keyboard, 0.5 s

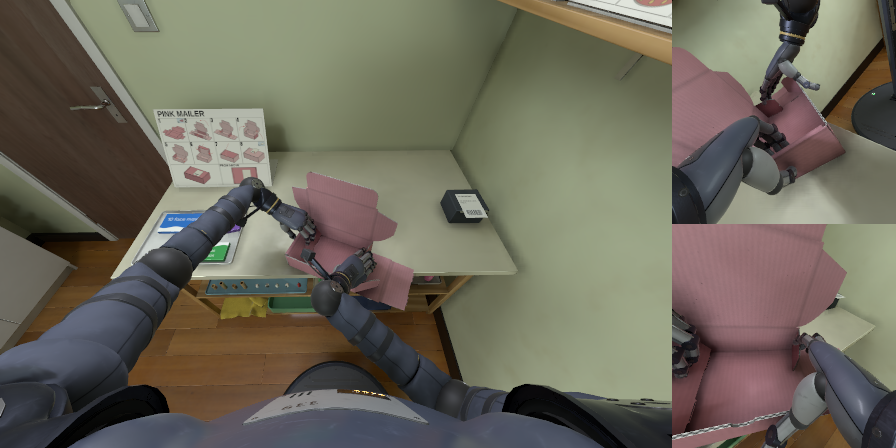R 22 628 322, -18 89 41, 80 -11 59, 96, tips 15 -36 106, 21 130 107, 4 130 108, -12 131 104, -31 125 84. L -115 622 420, 21 98 -7, -91 22 35, 29, tips 16 -28 124, 21 -71 125, 4 -72 125, -12 -71 122, -27 -70 109. Base. Head 0 52. Camera 1450, 0 79 62, 100 0 0

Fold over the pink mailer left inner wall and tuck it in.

L> a5 f5 w2 i2 j7 x10 thumb -1 -6 -1 index 0 4 0 middle 0 3 0 ring 0 1 0 little 0 2 0
